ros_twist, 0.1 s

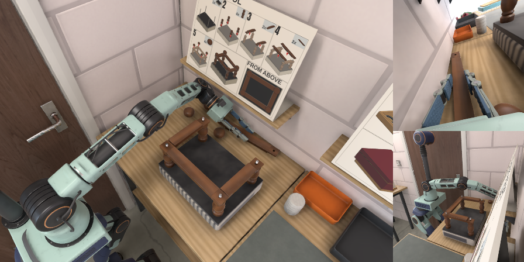R 751 -118 26, 18 -88 -44, -98 -16 -9, 35. Base. Camera 130 -486 924, 42 46 -79, 73 -68 -1

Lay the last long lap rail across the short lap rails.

twist: {linear: {x: -0.009, y: 0.006, z: 0.070}, angular: {x: -0.07, y: 0.06, z: 0.02}}
gripper: {position: 0.026}
cmd_vel: {linear: {x: 0.000, y: 0.000}, angular: {z: 0.00}}
